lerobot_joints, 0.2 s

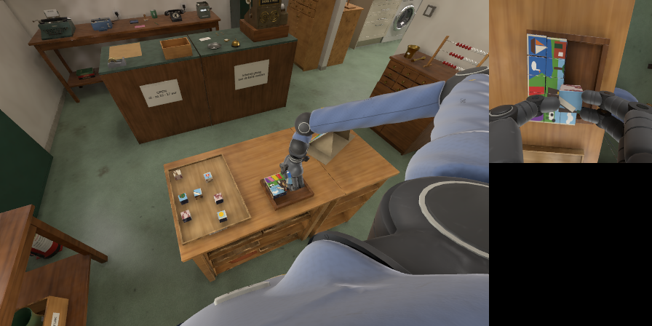R joints 73 73 -108 111 -59 -17 -51, 531 -515 106, 0 0 -100, -100 7 0, 32, tips 0 -28 158, 15 26 160, -15 27 160. Torso joints 908. Base. Head -28 50. Camera 122 -47 959, 57 -30 -77, -47 -88 0
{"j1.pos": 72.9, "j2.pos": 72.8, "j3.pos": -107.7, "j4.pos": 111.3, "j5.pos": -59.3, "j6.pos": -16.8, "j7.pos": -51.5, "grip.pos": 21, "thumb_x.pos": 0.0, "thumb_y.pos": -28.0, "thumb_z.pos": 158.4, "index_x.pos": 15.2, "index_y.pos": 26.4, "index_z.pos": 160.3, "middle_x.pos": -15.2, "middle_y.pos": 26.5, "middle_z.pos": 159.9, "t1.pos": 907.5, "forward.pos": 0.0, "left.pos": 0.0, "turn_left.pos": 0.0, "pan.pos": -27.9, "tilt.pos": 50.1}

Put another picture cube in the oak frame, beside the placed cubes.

{"j1.pos": 72.3, "j2.pos": 74.1, "j3.pos": -107.6, "j4.pos": 111.4, "j5.pos": -58.6, "j6.pos": -16.8, "j7.pos": -50.4, "grip.pos": 11, "thumb_x.pos": 0.0, "thumb_y.pos": -22.4, "thumb_z.pos": 156.1, "index_x.pos": 15.2, "index_y.pos": 21.4, "index_z.pos": 158.6, "middle_x.pos": -15.2, "middle_y.pos": 21.5, "middle_z.pos": 157.9, "t1.pos": 907.5, "forward.pos": 0.0, "left.pos": 0.0, "turn_left.pos": 0.0, "pan.pos": -27.9, "tilt.pos": 50.1}
